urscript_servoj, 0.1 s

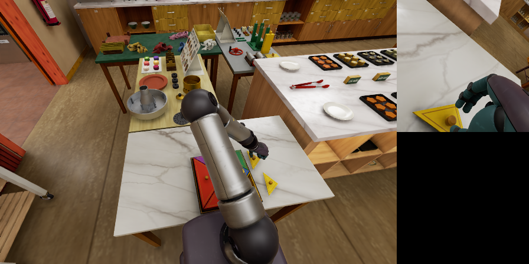R joints -16 62 -44 109 4 12 79, 447 -246 54, 0 0 -100, 0 -100 0, 26, tips 15 27 125, 24 68 125, 7 68 125, -10 40 66, -21 39 60. Torso joints 724. Base. Camera 19 142 825, 64 -10 -76, -16 -99 0
servoj([-0.2797, 1.0739, -0.7684, 1.9081, 0.0737, 0.2162, 1.3807])
rq_move(186)
set_thumb([0.015, 0.027, 0.125])
set_index([0.024, 0.068, 0.125])
set_middle([0.007, 0.068, 0.125])
set_ring([-0.010, 0.040, 0.066])
set_little([-0.021, 0.039, 0.060])
set_torso([0.724])
set_base([0.000, 0.000, 0.0000])

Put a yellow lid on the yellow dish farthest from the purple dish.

servoj([-0.2676, 1.1241, -0.7486, 1.8883, 0.0898, 0.1918, 1.3950])
rq_move(204)
set_thumb([0.015, 0.032, 0.125])
set_index([0.024, 0.064, 0.125])
set_middle([0.007, 0.064, 0.125])
set_ring([-0.010, 0.040, 0.065])
